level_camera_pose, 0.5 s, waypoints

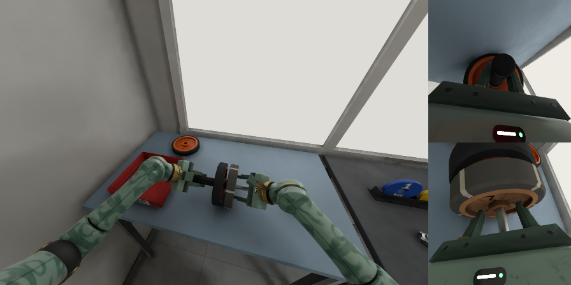R 93 485 334, -59 59 55, 21 -55 81, 67. L -50 495 373, 72 64 27, 19 -56 81, 32. Base. Head 10 38. Camera 573, 0 62 79, 100 0 0
R523621333441559555521445581067 L488624343572564527519444581032 B500500500 E500500

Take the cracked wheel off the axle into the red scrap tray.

R525621334441559555519445581033 L488624343572564527519444581022
